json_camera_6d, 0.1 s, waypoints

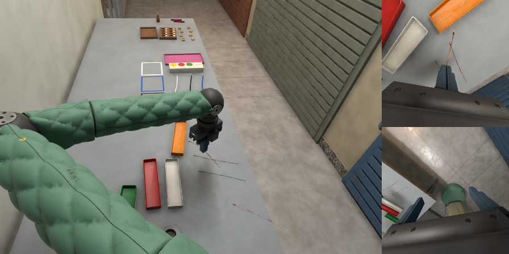R 523 15 575, -5 73 68, 89 34 -30, 110. L 47 77 882, -5 73 69, 76 -42 50, 1. Camera 751, 5 -72 -69
{"right": {"position": [0.523, 0.015, 0.575], "rotation": [0.446, -0.598, 0.666, 0.894, 0.338, -0.295], "gripper": 0.110}, "left": {"position": [0.047, 0.077, 0.882], "rotation": [-0.647, -0.545, 0.533, 0.761, -0.418, 0.496], "gripper": 0.001}}

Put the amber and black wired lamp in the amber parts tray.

{"right": {"position": [0.523, 0.015, 0.575], "rotation": [0.446, -0.598, 0.665, 0.894, 0.338, -0.295], "gripper": 0.110}, "left": {"position": [0.028, 0.054, 0.904], "rotation": [-0.519, -0.609, 0.600, 0.853, -0.330, 0.403], "gripper": 0.004}}
